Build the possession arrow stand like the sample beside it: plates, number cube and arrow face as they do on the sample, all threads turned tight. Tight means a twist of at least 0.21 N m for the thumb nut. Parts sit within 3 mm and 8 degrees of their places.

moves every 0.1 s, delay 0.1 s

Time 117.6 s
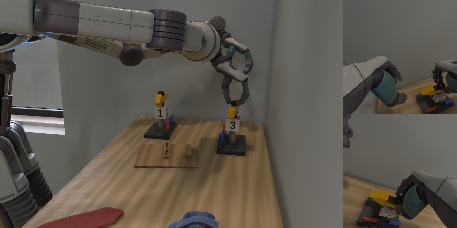C517 R564586583499600501580502439022t516536652i534579654m509578654e492511496 L577561630492593464402500520041t521472653i530412654m506411654e448539643

R501499502499536500500
R501499502498522499500t511510498m500496498
hold
R500500500
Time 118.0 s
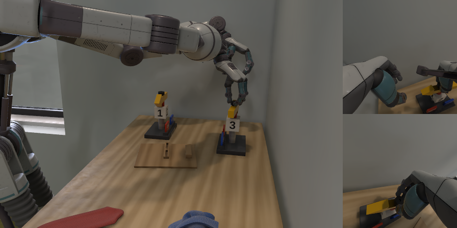C517 R564586583500600500555500417022t517536652i534579655m509579654e489514509 L577561630492593464402500520041t521472653i530412654m506411654e448539643

hold
Rt507507499i499496499m500496498
Rt502503500i500499500m500499500
Rt499500500i500501500m500501500
Rt500499500
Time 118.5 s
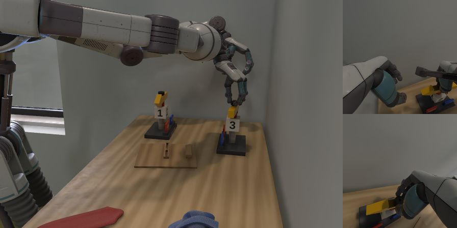C517 R564586583500600500555500417023t517536652i534580655m509579654e488514509 L577561630492593464402500520041t521472653i530412654m506411654e448539643

R501500500500499500500i500501500m500501500e502496497
R500500500500490500500t501499500i500501500m500501500e505494486
R500500499500480500500t501497500i500503500m500503500
R501499499501470500500i500503500m500504500
